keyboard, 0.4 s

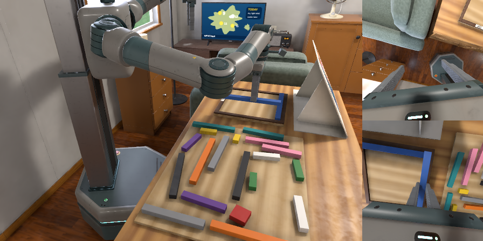R 293 492 1004, 1 100 0, -37 0 -93, 21. L 45 302 1570, 0 100 0, 7 0 -100, 128. Base. Camera 595, -2 51 86, 100 3 0

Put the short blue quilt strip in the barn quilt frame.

R> a8 f44 w3 x3
